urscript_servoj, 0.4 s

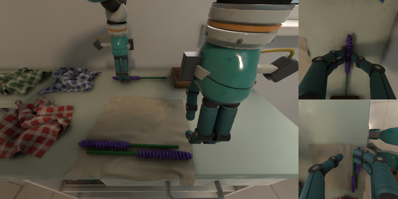R joints 79 47 -80 124 76 -82 -85, 321 -86 870, 1 0 -100, -100 1 -1, 25, tips 0 -22 145, 12 20 146, -12 20 146. L joints 91 26 -98 51 -78 66 43, 585 93 822, 4 1 -100, 100 1 4, 14, tips 0 15 145, 12 -15 146, -12 -15 146. Torso joints 485. Base. Head 0 42. Camera 192 0 1049, 74 0 -67, 0 -100 0
servoj([1.3870, 0.8223, -1.3947, 2.1708, 1.3284, -1.4386, -1.4838]) # right
rq_move(205) # right
set_thumb([0.000, -0.022, 0.145]) # right
set_index([0.012, 0.020, 0.146]) # right
set_middle([-0.012, 0.020, 0.146]) # right
servoj([1.5883, 0.4470, -1.7128, 0.8919, -1.3639, 1.1496, 0.7495]) # left
rq_move(227) # left
set_thumb([0.000, 0.015, 0.145]) # left
set_index([0.012, -0.015, 0.146]) # left
set_middle([-0.012, -0.015, 0.146]) # left
set_torso([0.485])
set_base([0.000, 0.000, 0.0000])
set_head([-0.0015, 0.7331])

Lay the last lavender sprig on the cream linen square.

servoj([1.6343, 0.5273, -1.7171, 1.0585, -1.3762, 1.1537, 0.8327]) # left
rq_move(254) # left
set_thumb([0.000, 0.013, 0.144]) # left
set_index([0.012, -0.013, 0.145]) # left
set_middle([-0.012, -0.014, 0.145]) # left
